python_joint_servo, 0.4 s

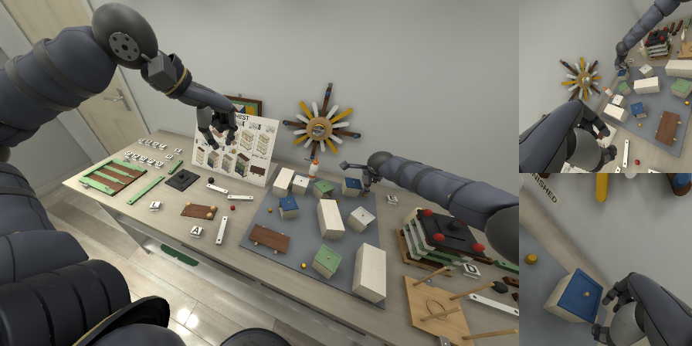R joints 89 15 -114 48 67 -50 45, 759 -187 59, 0 -26 -97, 100 1 -1, 20, tips 15 22 124, 15 71 126, 6 43 75, -10 40 66, -21 39 59. L joints 133 74 -98 122 108 -76 17, 418 248 366, 1 0 -100, -82 57 -1, 6, tips 15 -32 124, 16 -62 125, 6 -44 74, -10 -40 66, -21 -39 60. Torso joints 702. Base. Head 22 42. Camera 127 33 581, 69 29 -66, 38 -92 0
right.servo_j([1.548, 0.255, -1.989, 0.845, 1.171, -0.880, 0.792])
right.gripper.move(0.020)
right.move_thumb(0.015, 0.022, 0.124)
right.move_index(0.015, 0.071, 0.126)
right.move_middle(0.006, 0.043, 0.075)
right.move_ring(-0.010, 0.040, 0.066)
right.move_little(-0.021, 0.039, 0.059)
left.servo_j([2.320, 1.283, -1.703, 2.121, 1.884, -1.326, 0.296])
left.gripper.move(0.006)
left.move_thumb(0.015, -0.032, 0.124)
left.move_index(0.016, -0.062, 0.125)
left.move_middle(0.006, -0.044, 0.074)
left.move_ring(-0.010, -0.040, 0.066)
left.move_little(-0.021, -0.039, 0.060)
torso.move(0.702)
base.move(0.000, 0.000, 0.000)
head.move(0.392, 0.726)

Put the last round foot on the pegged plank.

right.servo_j([1.488, 0.247, -2.004, 0.793, 1.150, -0.820, 0.797])
right.move_thumb(0.015, 0.023, 0.124)
right.move_middle(0.007, 0.043, 0.074)
right.move_ring(-0.010, 0.041, 0.066)
left.servo_j([2.320, 1.284, -1.703, 2.122, 1.883, -1.325, 0.296])
left.move_thumb(0.015, -0.031, 0.124)
left.move_index(0.015, -0.063, 0.125)
head.move(0.390, 0.726)
